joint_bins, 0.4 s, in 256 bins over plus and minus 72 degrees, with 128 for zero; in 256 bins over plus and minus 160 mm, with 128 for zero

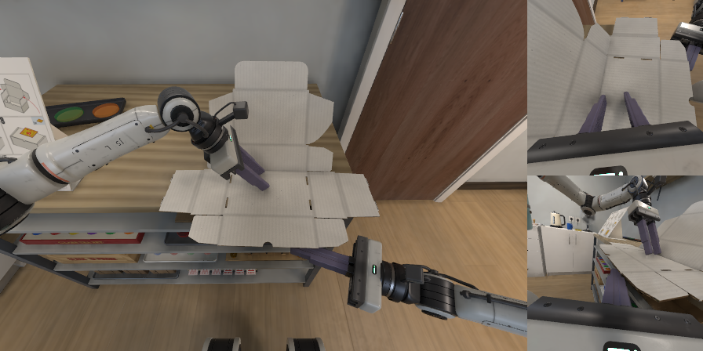R joints 23 70 -79 119 25 27 -167, 324 -73 793, 36 93 -9, 93 -36 0, 0. L joints 68 33 -69 99 -98 69 -16, 493 8 839, 13 -53 -84, -97 -23 0, 42. Torso joints 275. Base. Head 0 49. Camera 146 0 1242, 66 0 -75, 0 -100 0

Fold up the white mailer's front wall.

157 136 116 136 96 124 174 1 128 128 128 128 128 128 128 84 128 128 128 128 128 128
